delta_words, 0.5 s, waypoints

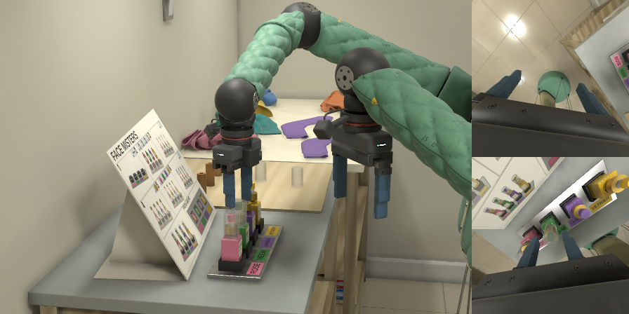R -2 508 1566, 0 100 0, 60 0 80, 45. L 198 407 1234, 0 100 0, -41 0 91, 110. Camera 642, 0 26 97, 100 1 0

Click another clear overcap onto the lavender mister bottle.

R right 30 up 40 away 80 tipaway 0 open 5 L right 0
